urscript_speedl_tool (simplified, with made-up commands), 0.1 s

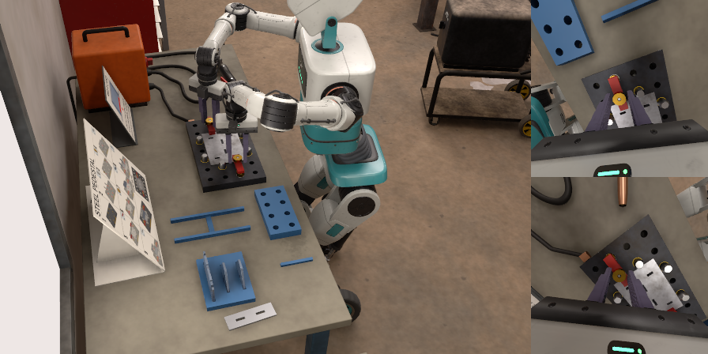R -175 1242 1695, 0 100 0, 87 0 -50, 38. L -71 1241 1491, 0 100 0, -100 0 -6, 38. Base. Camera 1308, 1 66 75, 100 -2 0

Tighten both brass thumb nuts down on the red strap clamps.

right: speedl(in_tool([0.000, 0.000, 0.000, 0.00, 0.00, 0.00]), a=5)
right: rq_move(180)
left: speedl(in_tool([0.000, 0.000, 0.000, 0.00, 0.00, 0.00]), a=5)
left: rq_move(180)
set_base([0.000, 0.000, 0.00])
